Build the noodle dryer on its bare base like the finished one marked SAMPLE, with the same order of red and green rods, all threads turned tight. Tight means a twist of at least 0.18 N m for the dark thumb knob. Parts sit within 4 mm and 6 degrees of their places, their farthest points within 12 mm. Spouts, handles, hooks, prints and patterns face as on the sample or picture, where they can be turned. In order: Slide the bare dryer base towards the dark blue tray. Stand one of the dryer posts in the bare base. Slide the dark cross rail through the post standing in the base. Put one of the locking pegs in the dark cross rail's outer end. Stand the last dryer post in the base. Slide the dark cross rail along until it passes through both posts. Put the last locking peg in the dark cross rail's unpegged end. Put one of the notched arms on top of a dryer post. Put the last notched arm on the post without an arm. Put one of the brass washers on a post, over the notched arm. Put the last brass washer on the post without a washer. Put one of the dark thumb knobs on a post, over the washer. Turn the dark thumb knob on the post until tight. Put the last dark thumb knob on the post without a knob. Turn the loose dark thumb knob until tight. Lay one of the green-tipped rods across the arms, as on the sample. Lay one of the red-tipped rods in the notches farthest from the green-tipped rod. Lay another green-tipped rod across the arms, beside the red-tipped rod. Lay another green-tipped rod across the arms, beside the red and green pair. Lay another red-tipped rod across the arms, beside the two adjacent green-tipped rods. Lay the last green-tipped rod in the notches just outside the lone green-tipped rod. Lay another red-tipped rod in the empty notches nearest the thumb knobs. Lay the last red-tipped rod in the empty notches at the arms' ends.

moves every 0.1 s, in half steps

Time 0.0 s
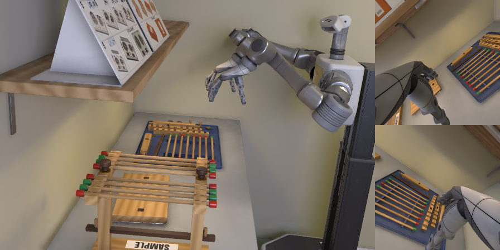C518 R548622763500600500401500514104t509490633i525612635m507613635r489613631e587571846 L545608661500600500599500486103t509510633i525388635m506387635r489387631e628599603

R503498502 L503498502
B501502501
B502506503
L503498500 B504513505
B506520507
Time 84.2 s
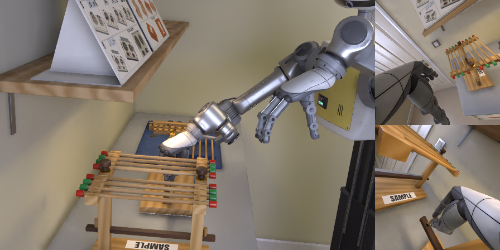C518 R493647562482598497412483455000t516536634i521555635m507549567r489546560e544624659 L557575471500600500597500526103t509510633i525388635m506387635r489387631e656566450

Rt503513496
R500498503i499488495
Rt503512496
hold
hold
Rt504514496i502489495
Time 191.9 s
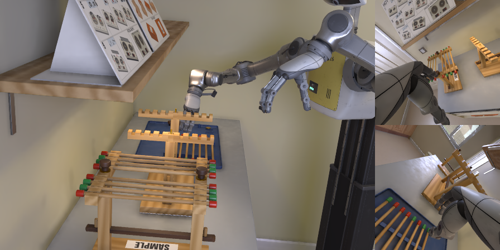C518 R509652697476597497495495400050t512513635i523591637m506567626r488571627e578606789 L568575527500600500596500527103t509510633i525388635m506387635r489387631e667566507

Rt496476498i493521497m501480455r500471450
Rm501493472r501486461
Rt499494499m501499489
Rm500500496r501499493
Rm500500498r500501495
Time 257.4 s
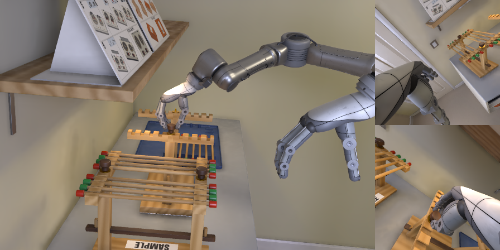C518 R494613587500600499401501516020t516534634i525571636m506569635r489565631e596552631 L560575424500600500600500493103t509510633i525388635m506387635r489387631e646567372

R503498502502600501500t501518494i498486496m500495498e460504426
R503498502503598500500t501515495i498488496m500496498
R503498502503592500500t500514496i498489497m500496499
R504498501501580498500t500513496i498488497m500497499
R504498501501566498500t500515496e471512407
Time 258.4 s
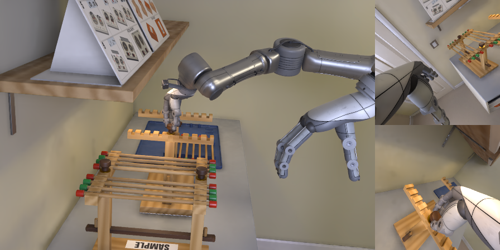C518 R494613587500600500462500593021t516533634i525570635m506569635r489565631e585554604 L560575424500600500600500493103t509510633i525388635m506387635r489387631e646566372

Rt500516495
R503498502502496501500t500508498i499494498m500498499
R502498504502488501500t500499500i500499500m500500499
R502498507500462500500i500501500m500501500r500501500
R502498507500430500500t500499500m500501500
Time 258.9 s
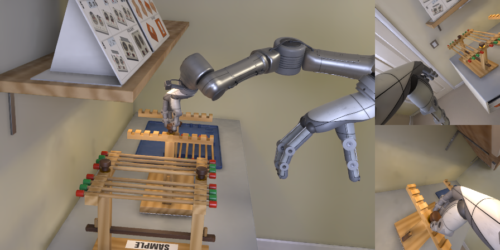C518 R494613587500600501451499587024t515531634i525572636m506570634r489566631e586554608 L560575424500600500600500493103t509510633i525388635m506387635r489387631e646567372

R504498505498406499500i500501500m500502500r500502500e534492592
R504498505497398500500t500499500i500502500m500502500r500502500
R505498504497398500500t500497500i500503500m500504500r500504500e538496577
R505500504497398500500i500502500m500502500r500503500
R503498500497398500500r500503500
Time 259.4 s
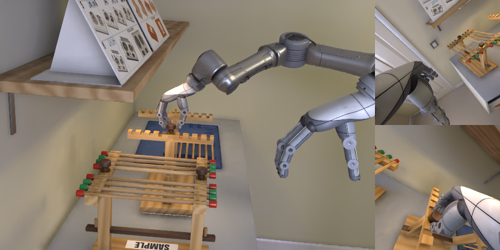C518 R494613588501600501401501517030t515528634i525575636m506574635r489570631e595552630 L560575424500600500600500493103t509510633i525388635m506387635r489387631e646567372

R502496501497402500500t500499500r500505500
R502496504499408502500m500501501r500505500
R502496504499412502500
R502498501497418500500
R503498500497426500500
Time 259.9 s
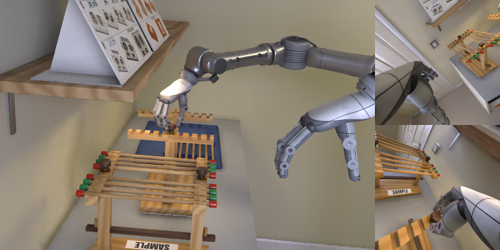C518 R494613588500600501421501439031t515527634i525575636m506575635r489575632e596556632 L560575424500600500600500493103t509510633i525388635m506387635r489387631e646567372

R503498500498434499500
R503498502498442499500
R506498499500460500500
R507498500500482500500
hold
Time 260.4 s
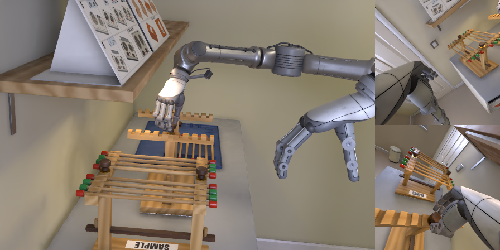C518 R493613587500600500453500412031t515527634i525575636m506575635r489575632e590560620 L559575424500600500600500493103t509510633i525388635m506387635r489387631e646567372

hold
R506498502500504500500i500499500m500499500r500499500
R504500501500516500500t501504500i500495500m500496500r500496500e505494511
R504500501500532500500t501505500i500494500m500495500r500494500
R506496502500550500500i500495500m500495500r500495500
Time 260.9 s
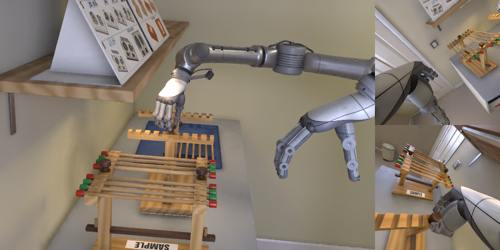C518 R493613587500600500443500418025t515530634i525571636m506571636r489572632e592559624 L559575424500600500600500493103t509510633i525388635m506387635r489387631e646567372

R509496502500562500500t500506499i499496499m500498499r500495500
R507498500499572502500t502520493i498489496m500495497r500496500
R504498501499580502500t503532487i497482493m500492496
R503498500500586503500t503527489i498484494
R503498500500590503500t502526491i498482494m500491497r500498500e494480488
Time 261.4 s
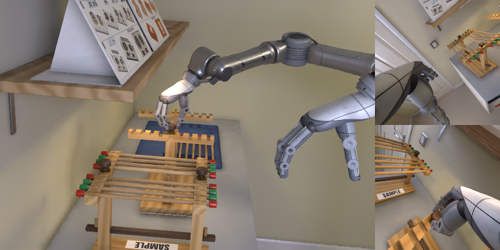C518 R494613587501600500404501471021t516534633i525570635m506570635r489566632e598551634 L560575424500600500600500493103t509510633i525388635m506387635r489387631e646567372

R503498500502594501500t502525491
R503496500500598500500t502524491i498483494
R502498501502600501500t501521493i498485496m500492498e466502435
R500498503502600501500t501519494i497486496m500493498
R502496501502596501500t501517495i497487496
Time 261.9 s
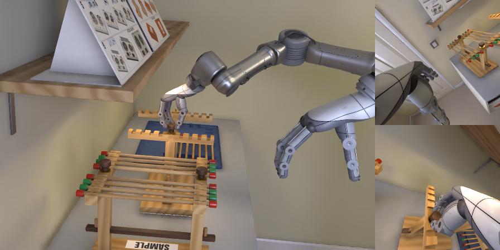C518 R494613587500600500412500547021t516533634i526570636m507570635r489564632e592549622 L560575424500600500600500493103t509510633i525388635m506387635r489387631e646566372

R504498501503590500500t500514496i498490497m500494498e458512398
R504498501501576498500t500513496i499491497m500495498
R504496501501558498500t500512496m500496498
R506498502501534498500t500512496
Rt501515496i498490497m500495498
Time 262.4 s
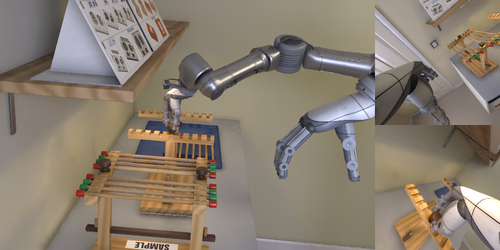C518 R494613587500600500462500592022t516532634i526569635m507570635r489564632e585552604 L559575424500600500600500493103t509510633i525388635m506387635r489387631e646566372

Rt501520494i498488496m500494498
R505496504t502523493i498486496m499493498
Rt501518494i498489496m499494498
R503496502502494501500t500507498i499496499m500498499
R503498502502482501500t500499500i499500500m501500500
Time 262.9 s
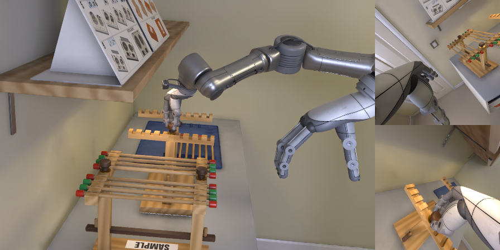C518 R494613587500600500461500592022t516532634i525570635m506570635r489564632e585552604 L560575424500600500600500493103t509510633i525388635m506387635r489387631e646566372

R505498504500452500500t500499500i500501500m501501500r500501500
R504498505498420499500t500499500r500502500e526484579
R504498505498402499500t500499500i500501500m500501500r500502500
R505498504497398500500t500497500i500502500m500503500r500503500
R505498504497396500500e534500572
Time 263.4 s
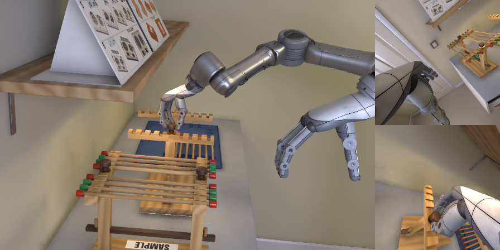C518 R494613587501600501412500547027t515529634i525572636m507572635r489567632e592549624 L560575424500600500600500493103t509510633i525388635m506387635r489387631e646566372

R503498502497396500500r500502500
R503498500499400502500i500501500r500502500
R503496502499404502500r500504500
R502496504497410500500i500501500r500506500
R502498504497414500500r500505500
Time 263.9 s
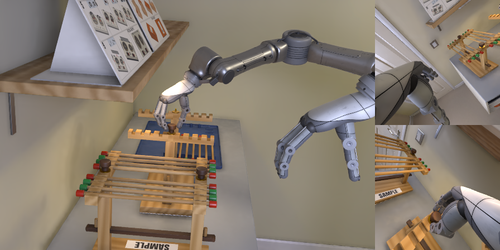C518 R494613587500600501408501461030t515528634i525574636m507574635r489572632e598551633 L560575424500600500600500493103t509510633i525388635m506387635r489387631e646567372

R502498501498420499500
R502498501498428499500
R503498500498436499500
R504498501500446500500
R507498500500466500500
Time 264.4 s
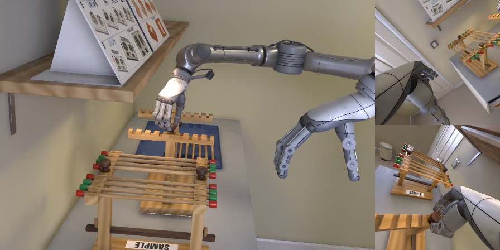C518 R493613587500600501448500415031t515528634i525574636m507574635r489575632e591559623 L559575424500600500600500493103t509510633i525388635m506387635r489387631e646567372

R507498500
hold
hold
R505498504500516500500i500498500m500498500r500498500e503494510
R503498502500534500500t501504501i500494500m500495500r500494500
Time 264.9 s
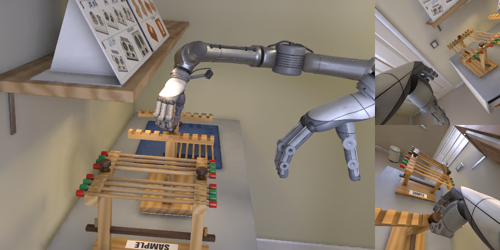C518 R494613587500600501449501414030t515528634i525574636m507574635r489575632e591559622 L560575424500600500600500493103t509510633i525388635m506387635r489387631e646566372

R503498502499550502500m500495500
R506498502499562502500m500496500
R506498502499572502500t500505498i499496499m499499499r500496500e522458534
R504498501499580502500t501514495i498491497m499496498r500495500
R504498501499584502500t502520493i498489496m500495497
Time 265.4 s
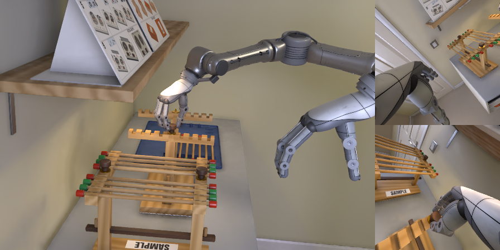C518 R494613588501600500410501456023t515531634i525569636m506570635r489566632e597549633 L560575424500600500600500493103t509510633i525388635m506387635r489387631e646566372

R504498498499586502500t502521494i498487496m500494498
R503498500502592501500t502523492i498485495m500493498
R502498501502598501500t502524492i498484495
R502498501502600501500t501523492i498485495e466500435
R502498501502600501500t501521493
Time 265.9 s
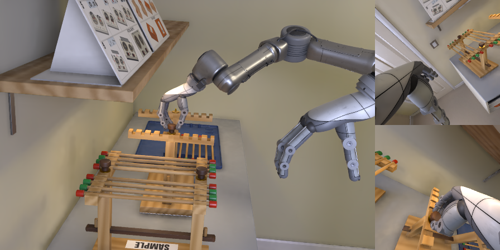C518 R494613587500600499407500537021t516533634i525569635m506569635r489564632e594546626 L560575424500600500600500493103t509510633i525388635m506387635r489387631e646566372

R502498501502596501500t501519494i498487496m500494498
R503496502501592498500t500517495i498488496m500495498e459516400
R503496502501578498500t500516495
R504498501503560500500t500515495i499489496
R506498502503536500500t500515495m500496498
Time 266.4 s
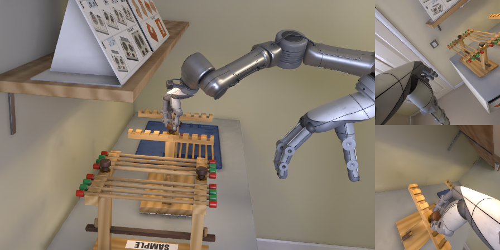C518 R494613587500600499457500590021t516532634i525569635m506569635r489564632e586549606 L559575424500600500600500493103t509510633i525388635m506387635r489387631e646566372

Rt500516495
Rt500520494i498487496m500495498
Rt501523493i497486496m500494498
Rt500520494i498488496
R503496502500494500500t500508498i499494498m500498499
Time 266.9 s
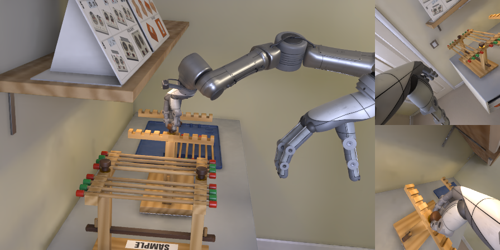C518 R494613587500600500462500593021t516533634i525570635m507570635r489564632e585550603 L560575424500600500600500493103t509510633i525388635m506387635r489387631e646566372

R503496502500486500500t500499500i501500500m500500499
R503498502500456500500t500499500m500501500r500501500e513484539
R505498504500424500500t500499500i500500499r500502500
R506498505500404500500t500499500i500501500m500501500r500502500
R505498504497396500500t500498500i500502500m500502500r500503500
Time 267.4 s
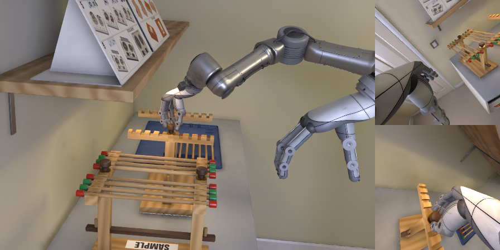C518 R494613587500600501423500564025t515530634i526572635m507571635r489566632e590546618 L560575424500600500600500493103t509510633i525388635m506387635r489387631e646566372

R503498502497396500500t500497500i500502500m500503500e536500576
R503498502497396500500t500498500m500502500
R503498502497400500500r500501500
R503498502497406500500i499501500m500501500r500504500
R500496503497412500500i499500500
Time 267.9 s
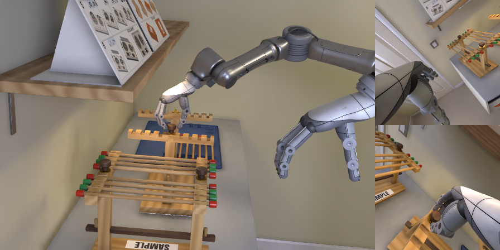C518 R494613587501600501402501479030t515528634i526574635m507574635r489569632e598547632 L560575424500600500600500493103t509510633i525388635m506387635r489387631e646566372

R502498504497416500500r500504500
R503496502499420502500t500499500r500504500
R502498501499426502500
R502498501498434499500
R504498501498442499500
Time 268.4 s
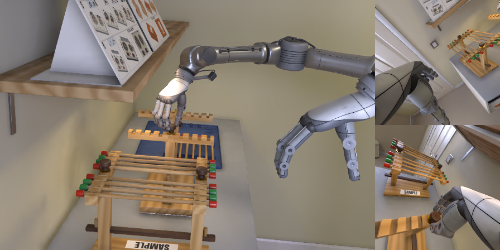C518 R493613588499600501434500425031t515527634i525574635m507574635r489575632e593556626 L560575424500600500600500493103t509510633i525388635m506387635r489387631e646566372

R507500500500462500500
R507500500500484500500i500501500
hold
hold
R505496504501516498500r500499500
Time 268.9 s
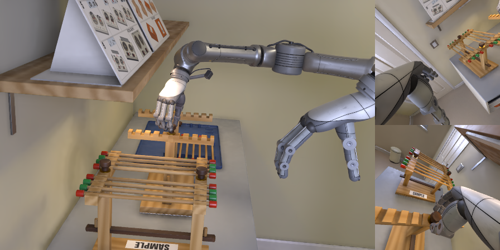C518 R494613587500600500453500412032t515527634i525575635m507574635r489575632e590558620 L560575424500600500600500493103t509510633i525388635m506387635r489387631e646566372

R504496501501534498500t500503500i500496500m500496500r500495500e516482529
R504496501502552501500t501504500i500495500r500494500
R506498502500562503500i500495500m500496500
R506498502499572502500t500503500i499500500m500497500
R504498501499580502500t500500501i500501500m499500500
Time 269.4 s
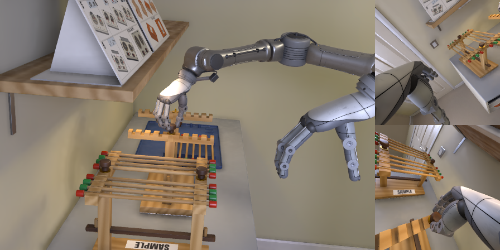C518 R494613587500600501422501437025t515530634i525570635m507571635r489569632e596550631 L560575424500600500600500493103t509510633i525388635m506387635r489387631e646566372

R504500501499584502500t501514496i499491497m500495498r500496500
R504500501499586502500t503529489i498482494m500491496e496468485
R502500501502590501500t504535485i497479493m500488496
R502498501502596501500t503531487i497481494m499488496
R503498500502600501500t503530487i498480493r500499500
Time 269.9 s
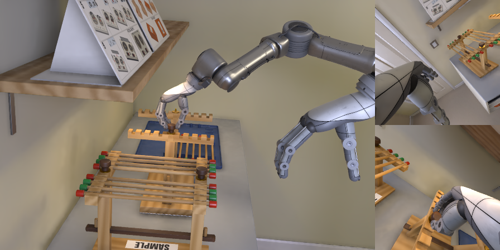C518 R494613587501600500402501520020t516534633i524569635m506571635r489565632e595543627 L560575424500600500600500493103t509510633i525388635m506387635r489387631e646566372

R503500502502600501500t502527490i498482494e460504419
R503498502502596501500t501523492i498484495m500490496
R503498502503592500500t501519494i498487496m500491497
R504498501501578498500t500515495i499489496m500493497
R504500501501560498500t500513496i499491497m500493498e476524418
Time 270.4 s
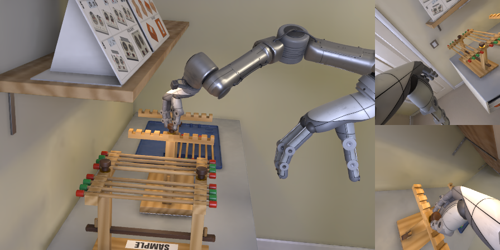C518 R494613587500600500443500582021t516533634i525569635m506571635r489565632e587545608 L560575424500600500600500493103t509510633i525388635m506387635r489387631e646566372

R506500502501536498500t500512497i499492498m500494498
Rt500514496i498491498m500494498
Rt500516495
R505498504500500500500t500511497i499494498m500495498
Rt500509497m500496498
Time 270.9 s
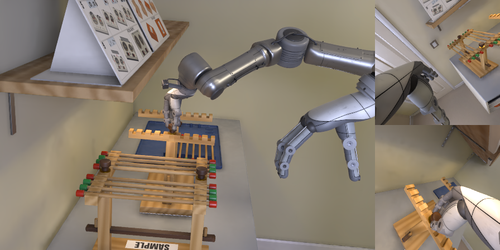C518 R494613587500600500462500593021t516532634i525569635m506571635r489565632e585546602 L560575424500600500600500493103t509510633i525388635m506387635r489387631e646566372

R503500502500494500500t500504499i500498499m500498499
R503500502500484500500t500501500i500500501m500501500
R503500502500456500500t500500501i500501500r500501500
R505500504500424500500t500499500m500501500r500502500e524482575
R505500506500404500500i500501500m500501500r500502500
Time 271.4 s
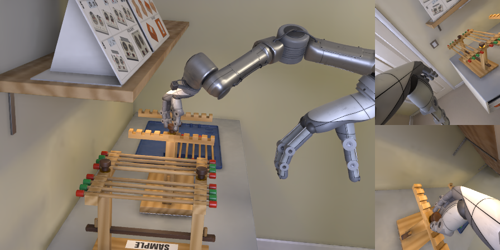C518 R494613587501600501436500577025t515530634i525570635m506572635r489565632e588544611 L560575424500600500600500493103t509510633i525388635m506387635r489387631e646566372

R504498505497398500500t500498499i500502500m500503500r500503500
R503498502497396500500t500497499i500503500m500503500r500503500e536504579
R504498501497396500500
R504498501497402500500t500499500i500503500r500504500
R502498504497408500500t500500501r500506500
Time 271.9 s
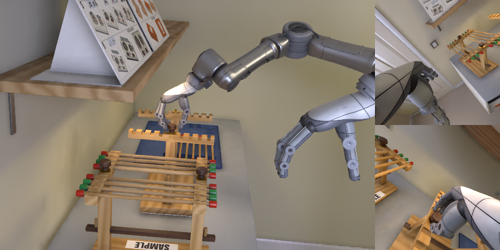C518 R494613587501600501400501496031t515527633i525574635m506575635r489570632e597544630 L560575424500600500600500493103t509510633i525388635m506387635r489387631e646566372

R499496504497412500500t500500501
R500496503497414500500
R502498501499418502500
R503498502497426500500
R503498502498434499500
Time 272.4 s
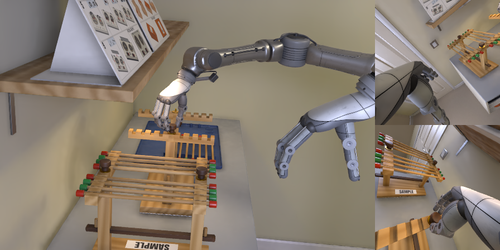C518 R494613588500600501430500429032t515527634i525575635m506575635r489575632e595553629 L560575424500600500600500493103t509510633i525388635m506387635r489387631e646566372

R504500501498442499500
R506500499500462500500
R507500500500484500500
hold
hold
